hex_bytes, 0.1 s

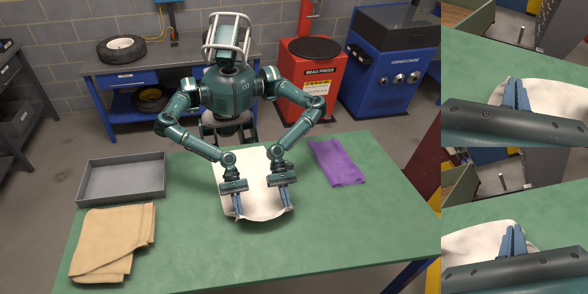R 28 916 600, 17 54 -83, -98 2 -19, 2. L 218 912 631, 15 53 -84, -98 0 -17, 2. Base. Camera 1823, -3 69 73, 100 5 0

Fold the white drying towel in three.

80D7FC7C280584C7FCF4280A8027C47FE83E7FDF44800800800
